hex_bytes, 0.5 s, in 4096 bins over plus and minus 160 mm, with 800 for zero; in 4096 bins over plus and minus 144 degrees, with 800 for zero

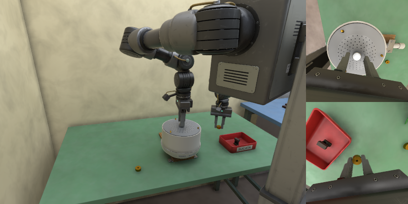R 388 517 978, -1 100 0, -95 -1 30, 25. L 138 406 818, 0 100 0, -4 0 100, 42. Base. Camera 596, 0 35 94, 100 0 0

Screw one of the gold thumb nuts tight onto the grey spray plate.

BD3A0A4B37FB7FD6E2FFFC3A5C97A88027FC6E19DC800800800
